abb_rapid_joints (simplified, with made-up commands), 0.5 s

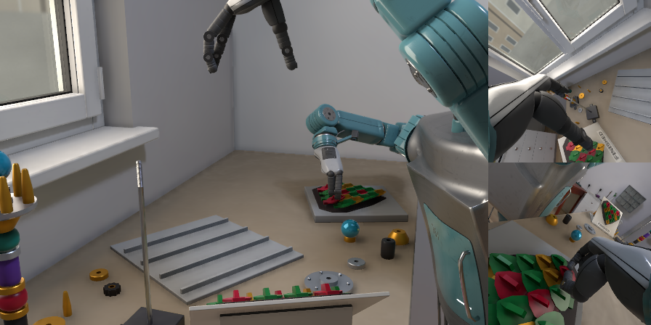R joints 143 115 -109 132 124 -90 -55, 314 -350 39, -10 6 -99, 16 99 5, 0, tips 17 36 106, 19 53 108, 7 45 63. L joints 159 16 -80 66 94 -106 52, 560 87 416, 0 0 -100, -100 0 0, 96, tips 15 12 123, 21 -106 124, 4 -106 125. Torso joints 82. Base. Camera 618 846 464, -5 -96 -26, -100 6 -1
T_ROB_R: MoveAbsJ [143.4,115.3,-109.5,131.7,123.9,-90.0,-55.3], v10, fine, tool0;
T_ROB_R: g_MoveTo 0.0;
T_ROB_R: Set_thumb [17.4,35.9,106.0];
T_ROB_R: Set_index [19.0,52.5,107.9];
T_ROB_R: Set_middle [6.8,45.0,62.9];
T_ROB_L: MoveAbsJ [158.6,15.6,-79.7,66.0,93.6,-105.6,51.8], v10, fine, tool0;
T_ROB_L: g_MoveTo 96.0;
T_ROB_L: Set_thumb [15.2,12.0,123.1];
T_ROB_L: Set_index [21.2,-105.7,124.2];
T_ROB_L: Set_middle [4.1,-106.2,125.3];
Set_torso [81.5];
Set_base [0.0,0.0,0.0];

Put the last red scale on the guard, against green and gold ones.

T_ROB_R: MoveAbsJ [143.0,115.5,-110.1,131.7,123.3,-89.4,-56.0], v10, fine, tool0;
T_ROB_R: g_MoveTo 0.3;
T_ROB_R: Set_thumb [18.3,40.4,103.9];
T_ROB_R: Set_index [20.1,48.1,105.3];
T_ROB_R: Set_middle [6.8,45.1,62.8];
